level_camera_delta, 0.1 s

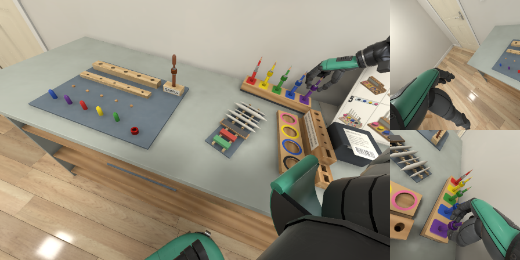R 521 298 531, 7 99 11, -82 0 57, 23, tips 15 28 124, 24 66 126, 6 66 126, -10 40 66, -22 39 59. L -453 -77 97, 0 100 0, 76 0 -65, 96, tips 15 12 123, 21 -106 124, 4 -106 125, -13 -107 122, -28 -104 102. Base. Head -32 39. Camera 1213, 9 76 65, 99 -12 0

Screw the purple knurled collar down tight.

R501500500500501500498t500502500i500496500m501496500r500500500l501500501 L500500500 B500500500 E500500
